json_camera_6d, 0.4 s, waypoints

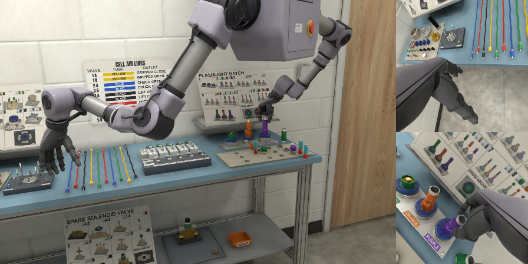R 354 -65 1679, 3 96 28, -56 -22 80, 20, tips 15 22 125, 23 71 126, 5 43 74, -11 40 66, -27 38 59. L -419 110 1034, 35 93 7, 76 -24 -60, 96, tips 15 12 123, 26 -105 124, 5 -106 125, -16 -106 122, -40 -102 103. Base. Camera 1402, -3 -96 -28
{"right": {"position": [0.354, -0.065, 1.679], "rotation": [-0.830, 0.184, -0.526, -0.556, -0.216, 0.802], "gripper": 0.020, "thumb": [0.015, 0.022, 0.125], "index": [0.023, 0.071, 0.126], "middle": [0.005, 0.043, 0.074], "ring": [-0.011, 0.040, 0.066], "little": [-0.027, 0.038, 0.059]}, "left": {"position": [-0.419, 0.110, 1.034], "rotation": [0.544, -0.266, 0.796, 0.764, -0.236, -0.601], "gripper": 0.096, "thumb": [0.015, 0.012, 0.123], "index": [0.026, -0.105, 0.124], "middle": [0.005, -0.106, 0.125], "ring": [-0.016, -0.106, 0.122], "little": [-0.040, -0.102, 0.103]}, "base": [0.000, 0.000, 0.000]}

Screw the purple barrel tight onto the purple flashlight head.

{"right": {"position": [0.354, -0.065, 1.680], "rotation": [-0.834, 0.182, -0.522, -0.551, -0.217, 0.805], "gripper": 0.015, "thumb": [0.015, 0.027, 0.125], "index": [0.023, 0.067, 0.126], "middle": [0.005, 0.043, 0.074], "ring": [-0.011, 0.040, 0.065], "little": [-0.027, 0.038, 0.059]}, "left": {"position": [-0.419, 0.110, 1.035], "rotation": [0.544, -0.266, 0.796, 0.764, -0.235, -0.601], "gripper": 0.096, "thumb": [0.015, 0.012, 0.123], "index": [0.026, -0.105, 0.124], "middle": [0.005, -0.106, 0.125], "ring": [-0.016, -0.106, 0.122], "little": [-0.040, -0.102, 0.103]}, "base": [0.000, 0.000, 0.000]}
